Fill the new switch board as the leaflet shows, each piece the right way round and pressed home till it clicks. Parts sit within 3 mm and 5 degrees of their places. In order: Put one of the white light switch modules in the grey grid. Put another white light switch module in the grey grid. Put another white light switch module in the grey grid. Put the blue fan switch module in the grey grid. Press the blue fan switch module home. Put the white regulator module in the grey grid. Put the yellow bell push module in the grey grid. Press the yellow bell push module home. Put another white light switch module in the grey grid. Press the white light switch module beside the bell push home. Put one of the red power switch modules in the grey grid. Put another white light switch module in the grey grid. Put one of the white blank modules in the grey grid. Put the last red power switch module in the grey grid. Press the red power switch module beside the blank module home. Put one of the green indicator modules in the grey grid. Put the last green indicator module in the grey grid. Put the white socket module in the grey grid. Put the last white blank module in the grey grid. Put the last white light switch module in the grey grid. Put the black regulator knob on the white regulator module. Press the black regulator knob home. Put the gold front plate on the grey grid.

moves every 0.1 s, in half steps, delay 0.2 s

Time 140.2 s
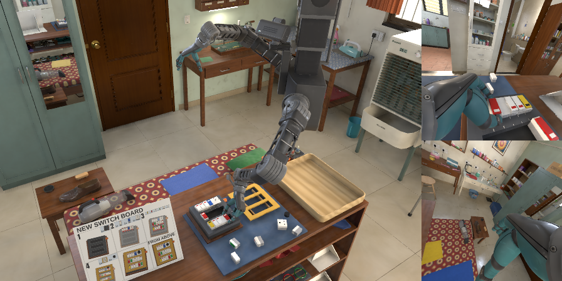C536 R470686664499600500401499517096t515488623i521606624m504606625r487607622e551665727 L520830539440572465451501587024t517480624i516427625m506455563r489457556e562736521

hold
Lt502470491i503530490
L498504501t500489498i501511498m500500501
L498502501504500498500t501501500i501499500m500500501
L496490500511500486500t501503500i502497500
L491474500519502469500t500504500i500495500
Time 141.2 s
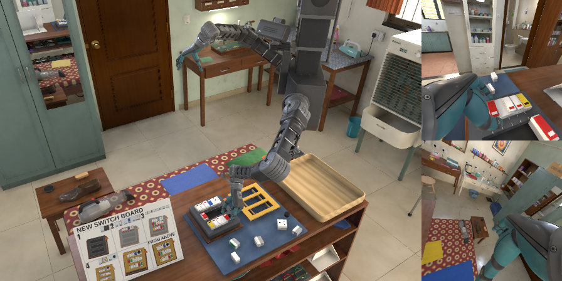C536 R470685664499600500401499517096t515488623i521606624m504606625r487607622e551665727 L519826539454585475451500587034t516487624i516420626m506455565r489458556e564729518

L476500533517502470500m500501504r500500504
L488508517508502485500m500501503
L501512506501502493500t500499500m500500502
L504512505498504496500
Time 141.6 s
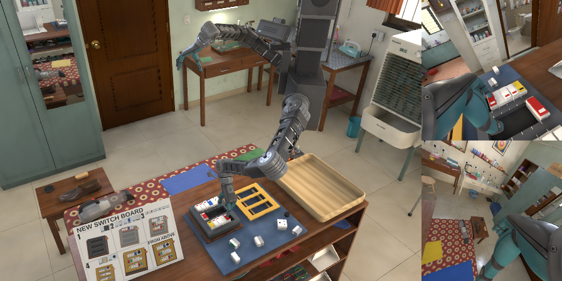C536 R470685664499600500401499517096t515488623i521606624m504606625r487607622e551665727 L515824547480597489451500587040t515491624i515416626m506456572r490460565e560728519

L504520505498504496500
L506526504
L505524502500502500500
L505520502i501502501
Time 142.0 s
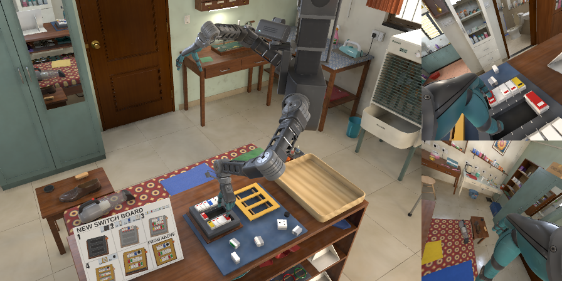C536 R470685663499600500401499517096t515488623i521606624m504606625r487607622e551665727 L515826547485598489453503588040t515490624i515415625m506456574r490460566e559730520

L504504498506498504500
L500490496510494506500i501503501
L497488495
Li500501500
